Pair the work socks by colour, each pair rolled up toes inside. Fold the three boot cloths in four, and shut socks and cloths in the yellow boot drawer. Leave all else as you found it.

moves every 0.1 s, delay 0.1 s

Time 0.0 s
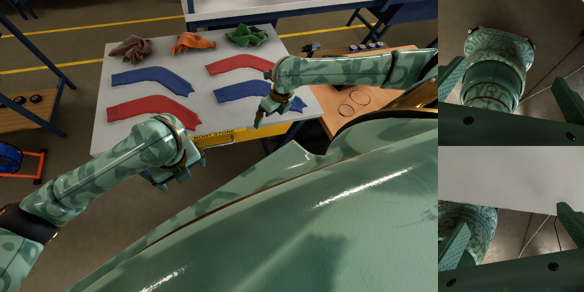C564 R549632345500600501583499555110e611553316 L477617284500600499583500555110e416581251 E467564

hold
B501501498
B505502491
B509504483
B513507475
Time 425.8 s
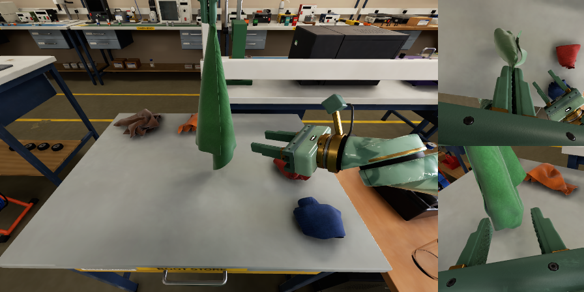C543 R526564326431536563567501574050e630550264 L497509338499597525600502493002e447493288 E500543

L500498499501512504500
L501497499501512503500
L502497499500512503500
L501498500500512504500e502497497
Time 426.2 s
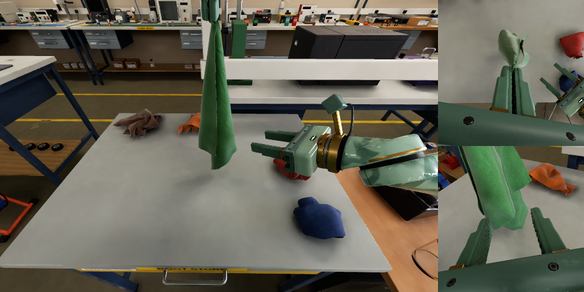C543 R526564326431536563567501574050e630550264 L498508338499597526596508473002e447493288 E500543

L501498499501512503500
L501498499501512503500
L501499500500512503500
L501499500500512504500
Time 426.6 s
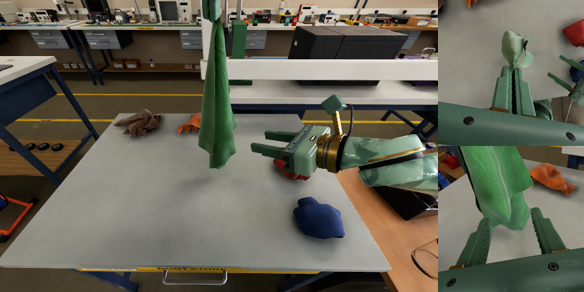C543 R526564326431536563567501574050e630550264 L498508338499596526589513456002e448493288 E500543

L501498499501512504500e501498498
L501498498501512503500
L501498499501512503500
L501499500500512503500
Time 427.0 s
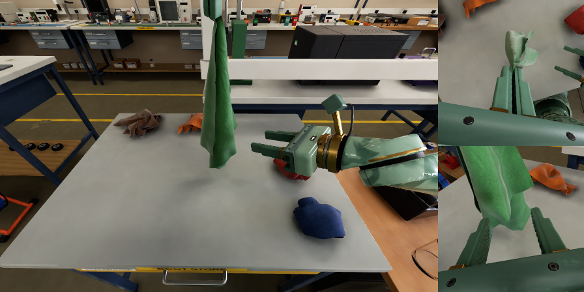C543 R526564326431536563567501574050e630550264 L499507338499596527580517442002e448492288 E500543

L501499499500509503500e500499498
L501499499500506502500
hold
L500500499500501500500
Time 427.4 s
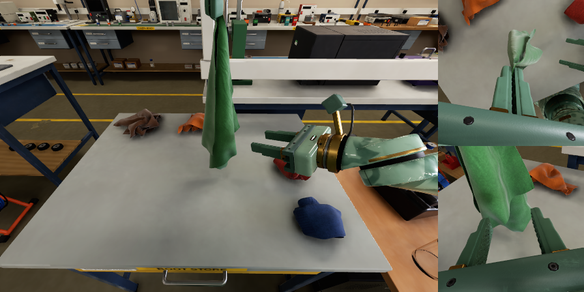C543 R526564326431536563567501574050e630550264 L499507338499596527571520433002e449492288 E500543

hold
hold
hold
hold
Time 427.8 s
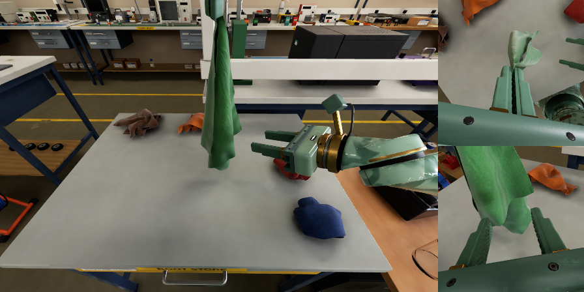C543 R526564326431536563567501574050e630549264 L499507337499596527571520433002e449492288 E500543

hold
hold
hold
hold
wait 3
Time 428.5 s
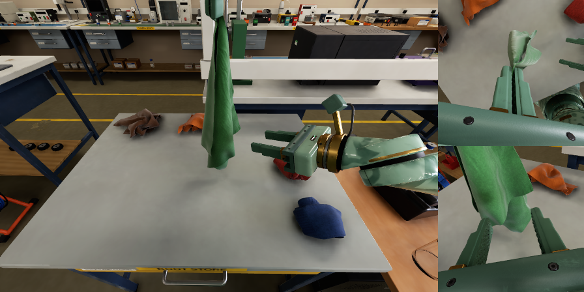C543 R526564326431536563567501574050e630549263 L499507337499596527571520433002e449492288 E500543

hold
hold
hold
hold
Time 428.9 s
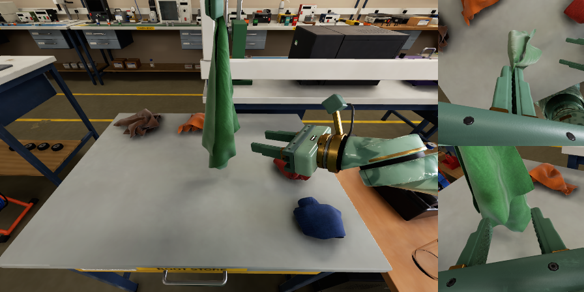C543 R526564326431536563567501574050e630549264 L499507337499596527571520433002e449492288 E500543

hold
hold
hold
hold
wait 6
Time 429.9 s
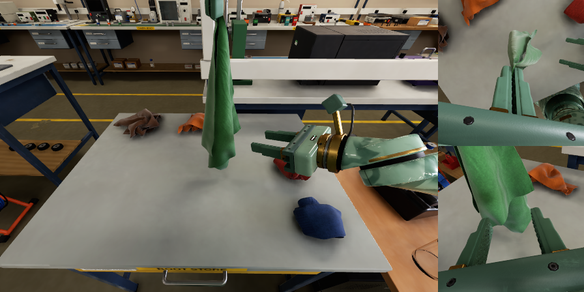C543 R526564326431536563567501574050e630549264 L499507337499596527571520433002e449492288 E500543

hold
R501499500500498500500 L500499500500503501500
R501499500500497500500 L500499500500505501500
R502500500500496500500 L500499499501507502500
R502500500500495501500 L499499499501509503500e498498499
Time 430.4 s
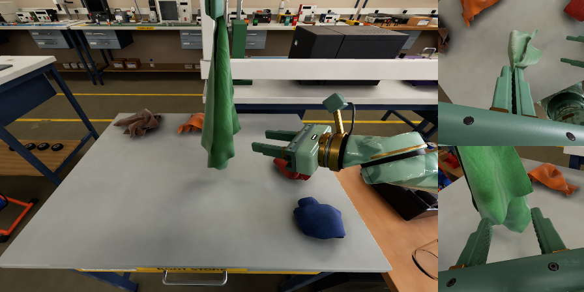C543 R526564326429536560565501576050e631548262 L499507338500596527568520429002e449493288 E500543

R502500501501494501500 L499499500500509503500
R503500501501494501500 L500499500500509502500
R503500500500495500500 L500500500500510502500
R502499501500495500500 L499500500500510503500
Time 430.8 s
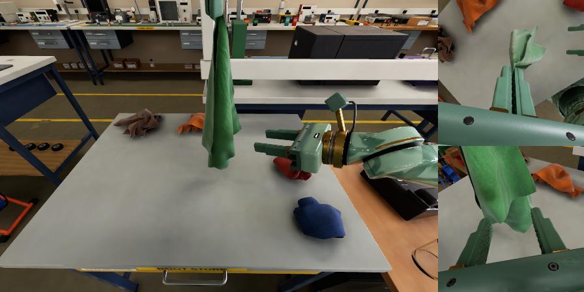C543 R527564326424535555559501581050e632547261 L499507338500596528558523422002e449493288 E500543

R502499500500494501500 L500499500500509503500e502497498
R503499501501495501500 L500499500500509503500
R503499500501495500500 L500499499500510503500
R503500500500494500500 L500499500500510503500
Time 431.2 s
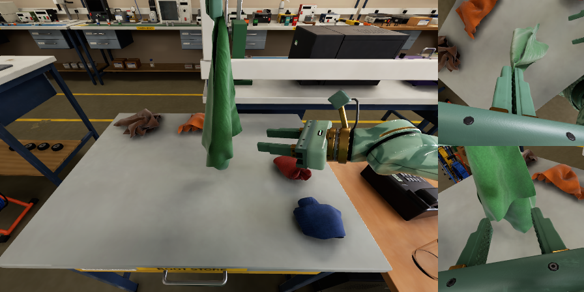C543 R528564327419534548552501586050e633544260 L499507338500596528543525413002e449493288 E500543

R503500501500494501500e500495500 L499499500500509503500
R503499501501495501500 L500500500500509503500e498498497
R502499501501495500500 L500500500501510503500
R502500500500494500500 L500498499501509502500
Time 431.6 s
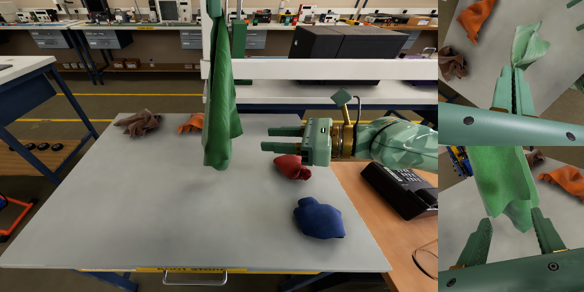C543 R530564327415533542544501590050e633543260 L499507338499596528529527408002e449492288 E500543

R502500500500494500500 L500499499500509502500
R502499500501495501500 L500500500500510503500
R503499500501495501500 L499500500500510503500
R503500500500494501500 L500499500500509503500e500498498
